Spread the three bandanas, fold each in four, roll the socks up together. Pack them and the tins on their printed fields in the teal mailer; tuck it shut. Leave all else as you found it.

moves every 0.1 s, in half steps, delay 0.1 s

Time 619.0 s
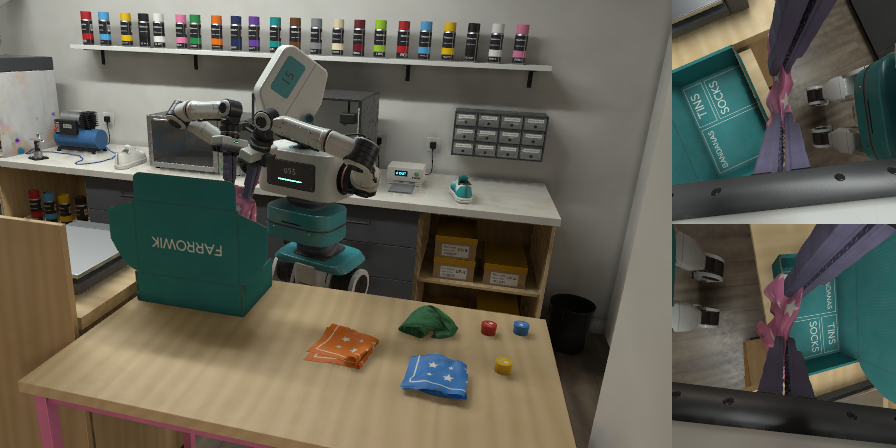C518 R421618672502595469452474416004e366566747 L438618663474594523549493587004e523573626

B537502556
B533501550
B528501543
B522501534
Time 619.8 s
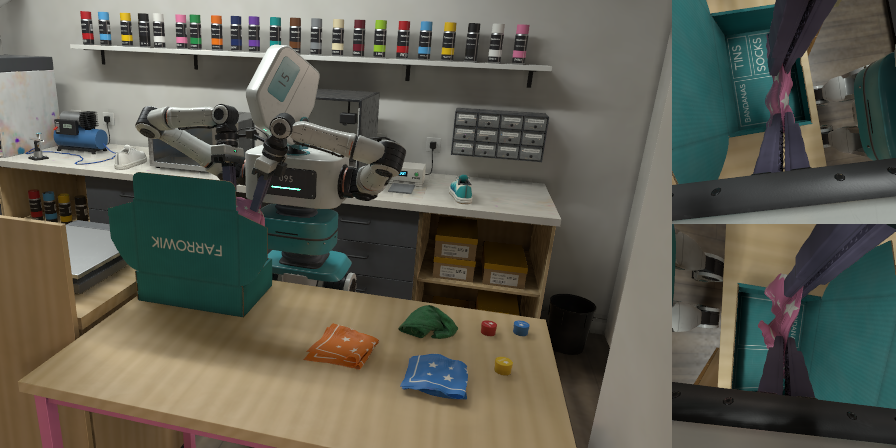C518 R429618637510595471473474407004e357566692 L447618632469594516527493596004e541573617

hold
hold
R500500500
hold
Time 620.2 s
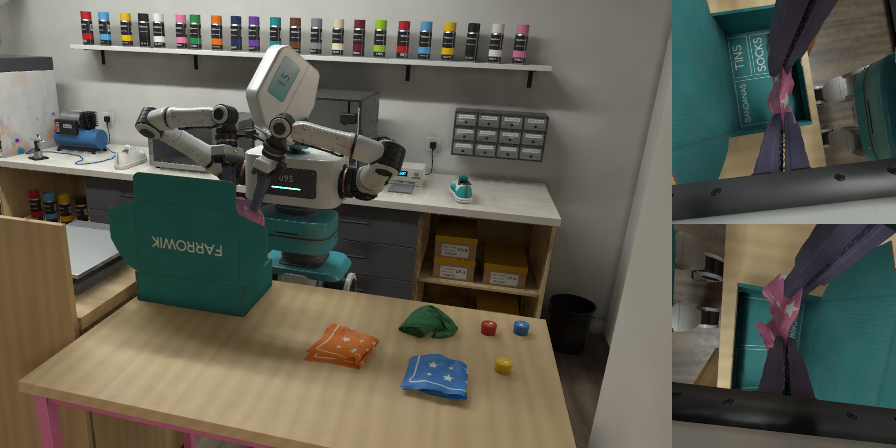C518 R429618638510595471473474407004e357566692 L447618633469594516527493596004e540573617

hold
hold
hold
hold
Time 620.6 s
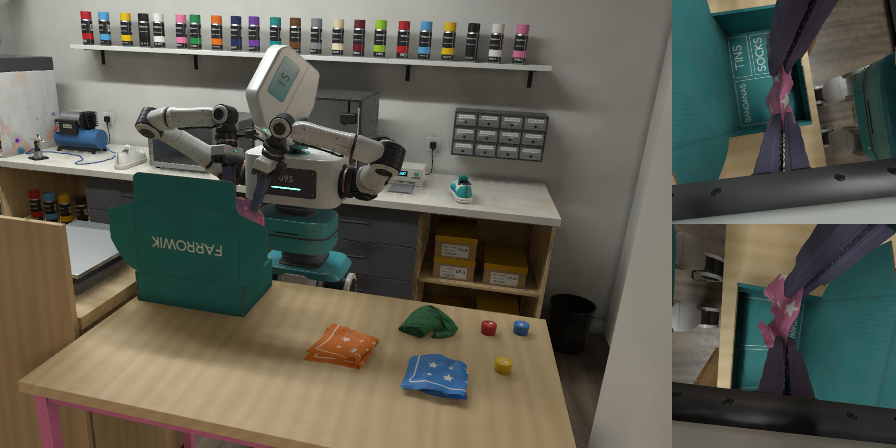C518 R429618638510595471473474407004e357566692 L447618633469594516527493596004e541573617

hold
hold
hold
hold
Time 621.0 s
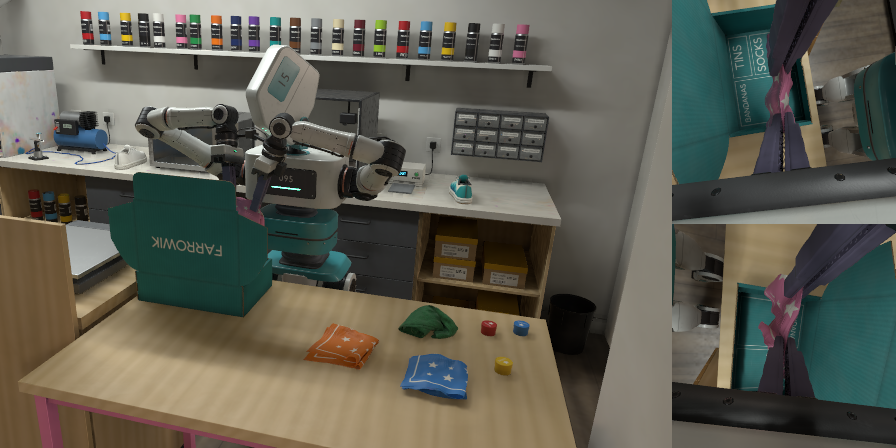C518 R429618638510595471473474407004e357566692 L447618633469594516527493596004e541573617

hold
hold
hold
hold
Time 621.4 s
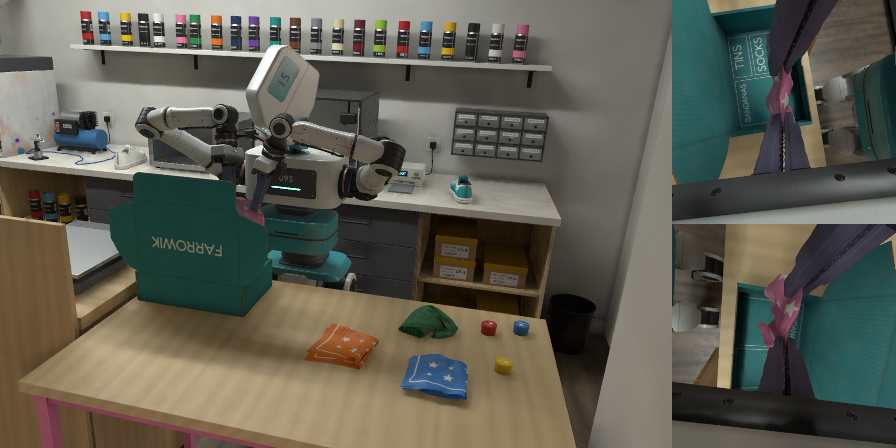C518 R429618638510595471473474407004e357566692 L447618633469594516527493596004e541573617

hold
hold
hold
hold
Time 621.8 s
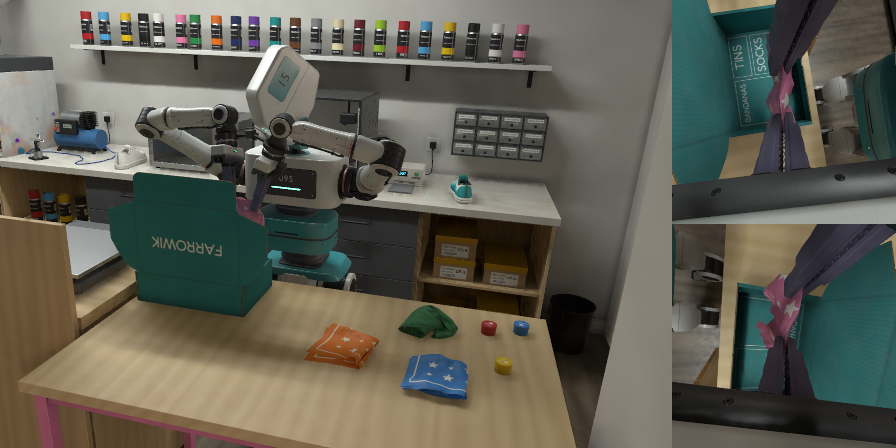C518 R429618638510595471473474407004e357566692 L447618633469594516527493596004e541573617

hold
hold
hold
hold
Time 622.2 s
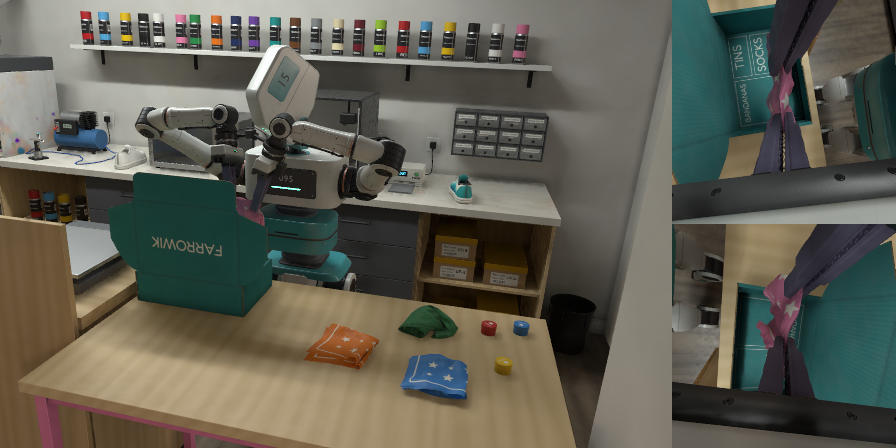C518 R429618638510595471473474407004e357566692 L447618633469594516527493596004e541573617

hold
hold
hold
hold
